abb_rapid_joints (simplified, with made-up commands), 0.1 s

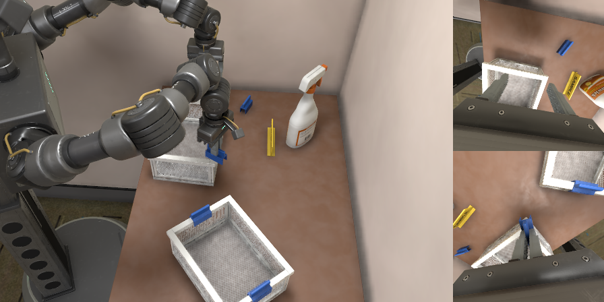R joints 129 31 -124 100 -72 31 -151, 531 -275 214, 0 0 -100, -81 -58 0, 6. L joints 121 -9 -126 55 -74 47 32, 616 40 224, 0 -1 -100, 87 -49 1, 80. Torso joints 739. Base. Camera 251 -1039 1166, 24 60 -76, 93 -37 1
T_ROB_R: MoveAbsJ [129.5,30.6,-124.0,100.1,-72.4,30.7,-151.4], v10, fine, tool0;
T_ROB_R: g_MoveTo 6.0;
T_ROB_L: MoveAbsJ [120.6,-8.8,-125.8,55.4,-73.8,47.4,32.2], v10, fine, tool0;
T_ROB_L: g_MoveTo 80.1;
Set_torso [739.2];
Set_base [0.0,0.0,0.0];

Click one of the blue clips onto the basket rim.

T_ROB_R: MoveAbsJ [130.7,30.2,-119.8,110.2,-71.0,29.9,-149.6], v500, fine, tool0;
T_ROB_R: g_MoveTo 5.2;
T_ROB_L: MoveAbsJ [120.6,-9.0,-126.0,55.2,-73.8,47.5,32.1], v10, fine, tool0;
